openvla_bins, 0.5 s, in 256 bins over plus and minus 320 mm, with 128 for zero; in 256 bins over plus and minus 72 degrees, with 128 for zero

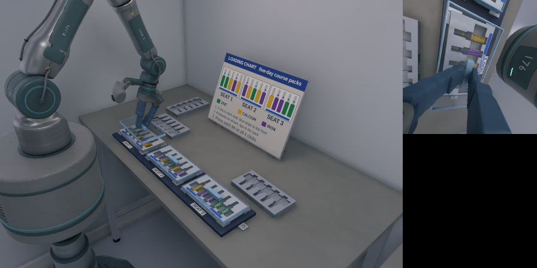R -246 -38 1300, -26 91 33, -76 1 -64, 12. Base. Camera 718, -1 -86 -52

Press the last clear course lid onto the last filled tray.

128 132 128 128 127 127 22 128 128 128
